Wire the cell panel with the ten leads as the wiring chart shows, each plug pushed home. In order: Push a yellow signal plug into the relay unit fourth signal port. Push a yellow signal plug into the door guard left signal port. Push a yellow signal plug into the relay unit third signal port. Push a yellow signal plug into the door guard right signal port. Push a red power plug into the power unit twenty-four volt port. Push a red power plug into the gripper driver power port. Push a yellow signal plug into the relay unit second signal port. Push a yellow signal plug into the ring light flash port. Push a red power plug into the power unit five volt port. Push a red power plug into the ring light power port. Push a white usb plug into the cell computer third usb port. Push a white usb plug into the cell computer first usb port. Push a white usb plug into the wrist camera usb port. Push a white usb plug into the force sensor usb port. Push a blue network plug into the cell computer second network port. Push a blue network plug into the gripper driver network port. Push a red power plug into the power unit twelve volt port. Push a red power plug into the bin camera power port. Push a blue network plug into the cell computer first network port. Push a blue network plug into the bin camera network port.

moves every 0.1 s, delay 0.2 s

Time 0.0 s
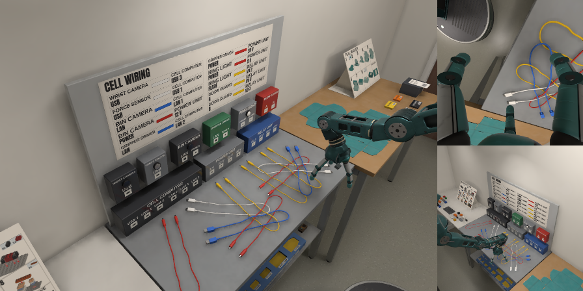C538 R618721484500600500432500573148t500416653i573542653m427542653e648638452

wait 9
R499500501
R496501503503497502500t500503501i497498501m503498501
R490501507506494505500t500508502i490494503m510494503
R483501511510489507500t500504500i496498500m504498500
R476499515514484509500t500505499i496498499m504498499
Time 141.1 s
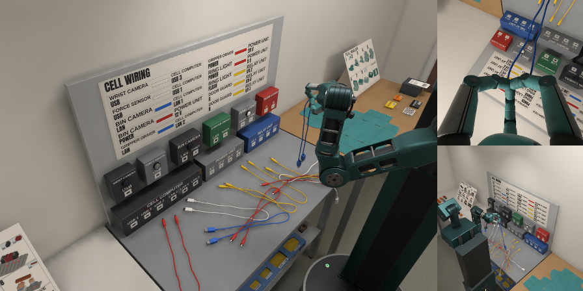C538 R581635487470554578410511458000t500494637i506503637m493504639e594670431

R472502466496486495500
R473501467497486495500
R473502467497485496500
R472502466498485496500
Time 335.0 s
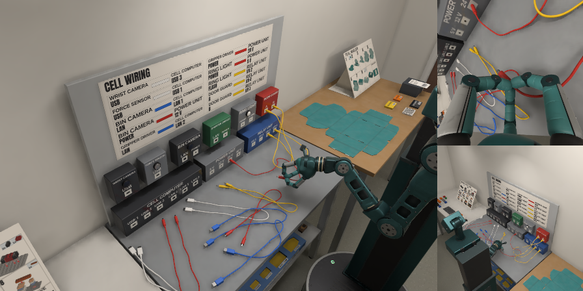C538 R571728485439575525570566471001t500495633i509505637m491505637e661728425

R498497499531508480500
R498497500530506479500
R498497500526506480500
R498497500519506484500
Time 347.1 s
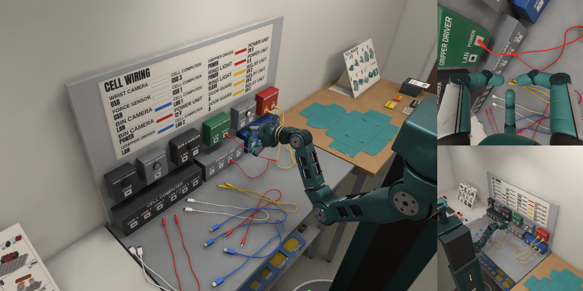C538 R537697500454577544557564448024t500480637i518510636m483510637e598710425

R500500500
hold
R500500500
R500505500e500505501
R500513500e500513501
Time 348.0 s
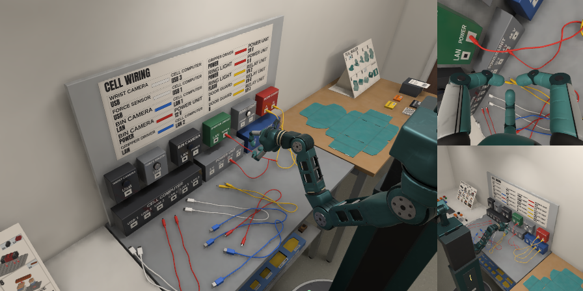C538 R538702499454578543557563447024t500480637i518510636m483510637e598715424

R500507500
hold
hold
hold
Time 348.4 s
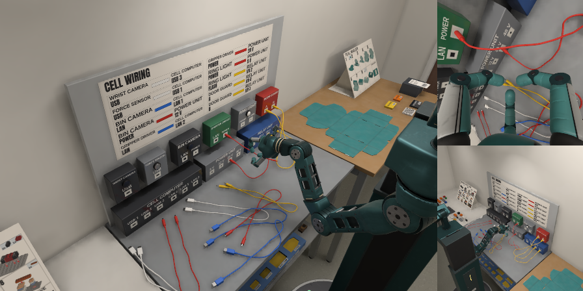C538 R538709499454578543557563447024t500480637i518510636m483510637e598723425

hold
R501500496501496497500t500499500m499500500
R503500492503491494500t500497500i502501500m498501500
R506500488506484490500t500496500i503502500m497502500
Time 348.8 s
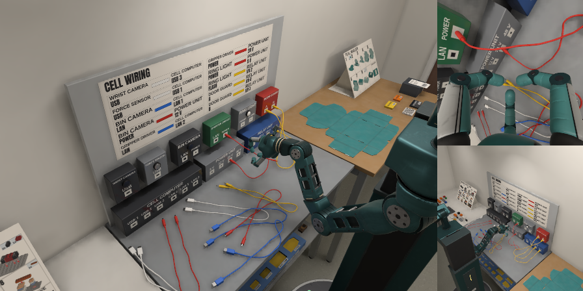C538 R538709499454578543557563447024t500480637i518510636m483510637e598722425

R507500485509477485500t500498500i502501500m498501500
R508499484510471482500t500495500i505503500m495503500
R507499483510468481500t500498500i502501500m498501500
R507500484510466481500t500493500i506504500m494504500
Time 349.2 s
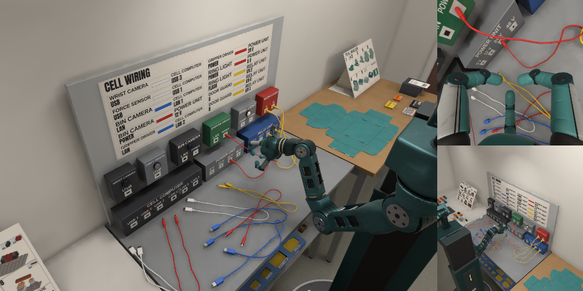C538 R541709494457580541576557469030t500476637i520512636m480511637e600722426

R507500485510465482500t500499500i502501500m498501500
R506500485510465483500t500494501i506503501m494503501
R505500485511465486500t500499500i501501500m499501500
R505501483514466493500t500495503i505503504m494503504
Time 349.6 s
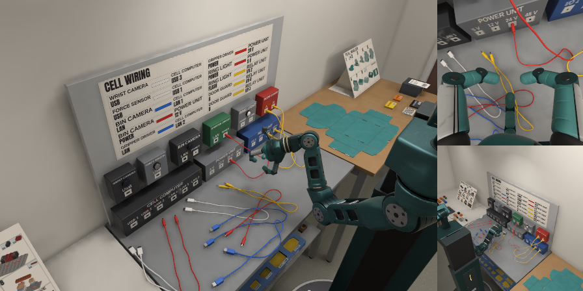C538 R544709487461585534592534520040t500471636i525514636m475514637e600717433

R504503481518468502500i503502502m497502502
R501505480523471508500t500493507i507504509m493504509
R497506480527474510500t500494508i503502503m498501503
R494506483531479507500t500495507i506503509m494503508
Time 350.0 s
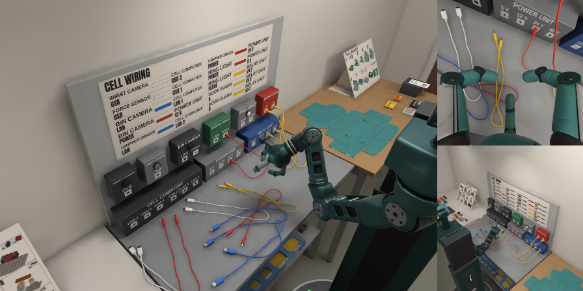C538 R546710480453582533572514568050t500467639i529517639m471517639e602716434

R493506486535484503500t500500501i500500501m499500500
R493505489537487498500t500496504i505503507m495503507
R494504492538490494500t500499500i500500499m500500501
R495503494538492491500t500494505i505503505m495503506
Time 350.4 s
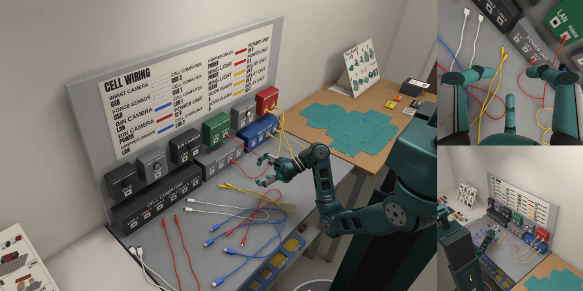C538 R543711472432556546545483587062t500461647i535520647m465520647e607727422

R495503495537493489500t500499501i500500501m500500501
R495503495536493487500t500493504i505503504m495503503
R496502496536492485500t500498502i501501502m499501501
R496501497533491480500t500493501i506504501m494504501
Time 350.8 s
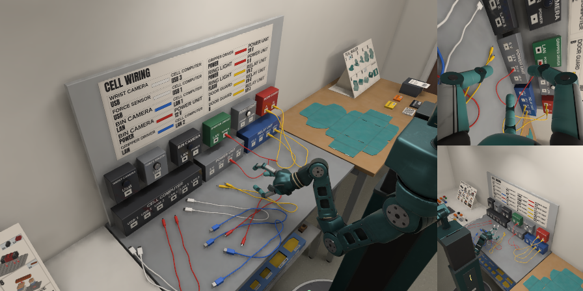C538 R541712470429532563529433568071t500457651i538522651m462522651e608733409

R496501498529491475500t500500501i500500501m499500500
R496501498527492472500t500495500i505503500m495503500
R496501499527492472500t500497500i502501500m498501500
R497500499527492472500t500492500i507504500m493504501
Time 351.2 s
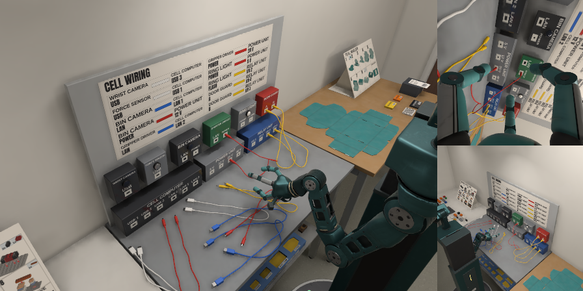C538 R539713468427520566498404527080t500451652i542524652m458524652e607735402

R497501498526492471500t500498500i502501500m498501500
R496501498521491468500t500494500i506503500m494503500
R494500499515490465500t500498500i503501500m498501500
R493500500511490464500t500492500i507504500m493504500
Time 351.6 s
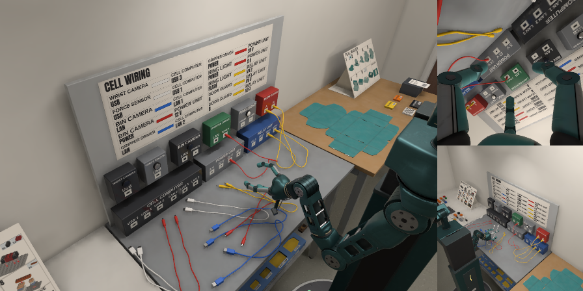C538 R537713468428523565457411484091t500446653i547527653m453527653e603735399

R493500500509490463500t500498500i502501500m498501500
R492500500506489462500t500493500i506503500m494504500
R491500500504487463500t500498500i502501500m498501500
R489500501500485464500t500493500i506504500m493504500
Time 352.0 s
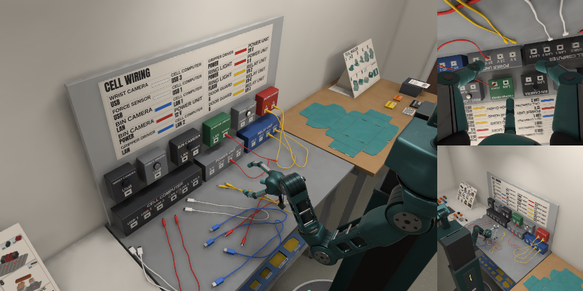C538 R535714467436547561424450459102t500440653i551530653m449530653e592730402

R487501503496483465500t500494500i506503500
R486501505491480467500
R485501507487478469500
R485501509483477474500
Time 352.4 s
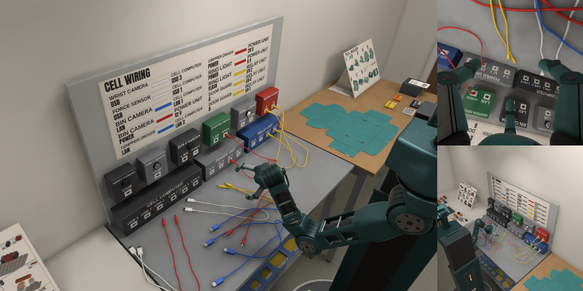C538 R531715467458576549420495440115t500434653i557533653m443533653e578721407

R485502510479477478500
R486502510477479483500
R487502509477482487500
R487502508479480490500
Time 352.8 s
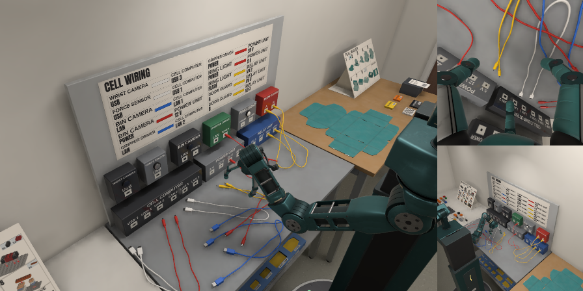C538 R525717470484597517446506416119t500432653i559534653m442534653e566705418

R485503508482473493500
R483505509486466498500
R483508509490463503500
R483514508493465506500
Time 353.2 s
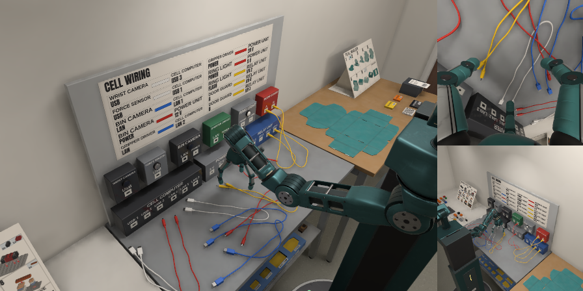C538 R519718473503599484477485404119t500432653i559534653m442534653e561685428

R485523507495472506500
R489526506497481505500
R494522503
R497514501500498502500
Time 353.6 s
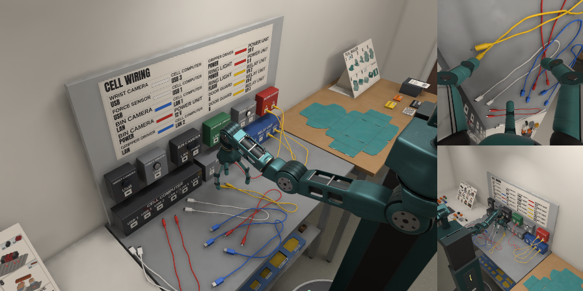C538 R513724476510596474526472408119t500432653i559534653m442534653e561676433

R499507500
hold
hold
hold
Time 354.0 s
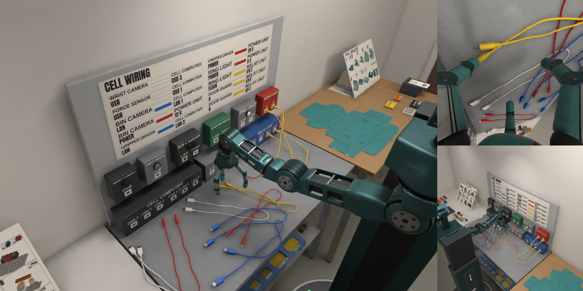C538 R511730476510596473534472410119t500432653i559534653m442534653e561676433

R500507499
R500513499
R500516499
R500516500
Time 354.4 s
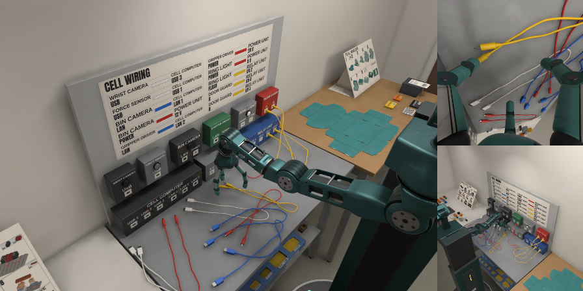C538 R511731477510596474534472410119t500432653i559534653m442534653e562677433

R500513500
R501508499
R504503494
R506502489
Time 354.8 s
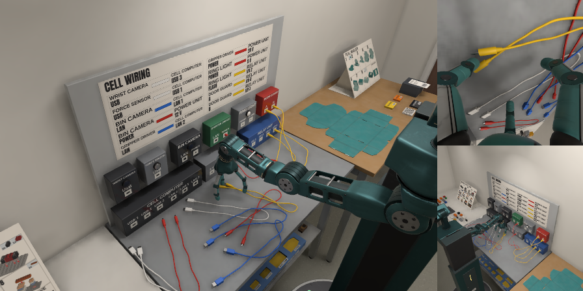C538 R511738476510596473534472410119t500432653i559534653m442534653e562678433

R503502485
R498501484
R495501484t500501500
R495501484
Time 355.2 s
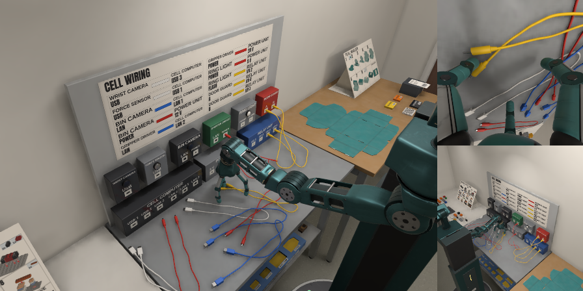C538 R513739473509596475534473410120t500431653i559534653m442534653e564688430

R494501484
R494501485t500501500
R495501486
R496501489t500502500
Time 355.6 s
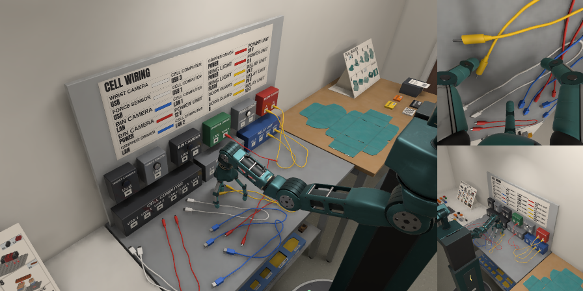C538 R510739466509596475534473410120t500431652i559534653m442534653e563691426

R500499497
R503497505
R504492510
R504487510t500499500
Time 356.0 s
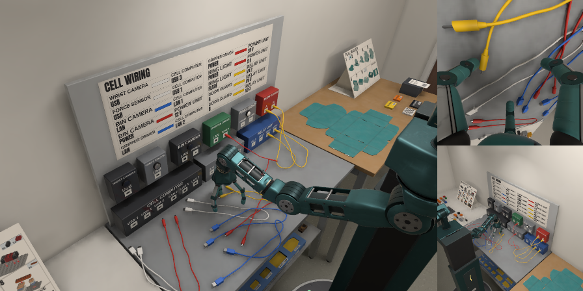C538 R509738462510596474534472410119t500432652i559534653m442534653e562693424

R503479507
R501475503
R501479502
R501486501
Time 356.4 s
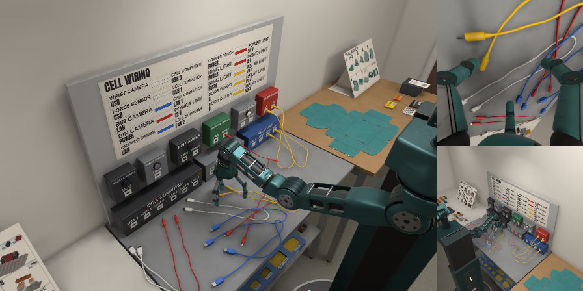C538 R510733466510596474534472410119t500432652i559534653m442534653e562689427

R500493501
hold
hold
hold
